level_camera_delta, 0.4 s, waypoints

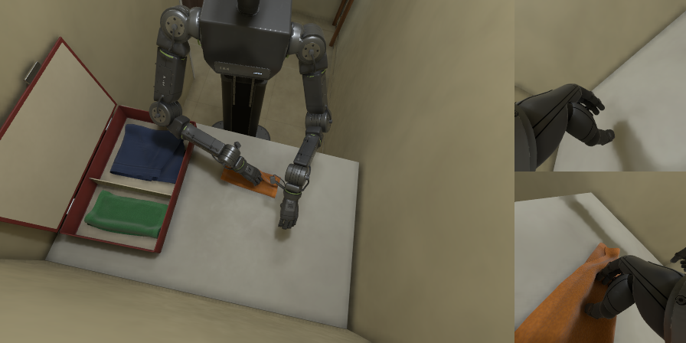R 81 1077 381, 0 100 0, 95 0 -31, 44, tips 13 11 104, 18 67 105, 3 68 105, -11 68 102, -23 70 92. L 193 975 177, -2 98 -17, 12 17 98, 36, tips 12 -15 104, 18 -64 105, 4 -64 105, -10 -64 102, -23 -66 92. Base. Camera 1097, 9 93 35, 99 -10 0

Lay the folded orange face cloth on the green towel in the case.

R499506500500501500501t500500500i500500500m500500500r500500500l500500500 L499500500502501500499t500500500i500500500m500500500r500501500l500500500 B500500500
